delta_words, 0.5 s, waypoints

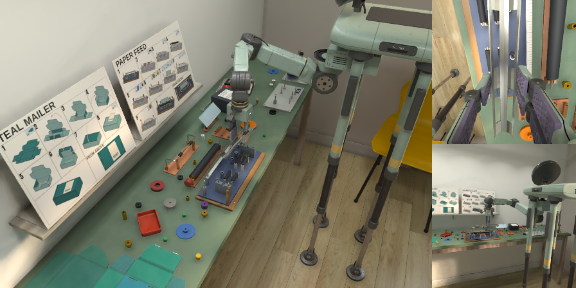R 88 891 1219, 1 100 0, -85 0 52, 35. Base. Camera 1826, 0 61 80, 100 0 0

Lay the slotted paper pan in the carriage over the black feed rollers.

R left 7 down 54 near 61 tipnear 1 ccw 6 tipleft 1 close 2
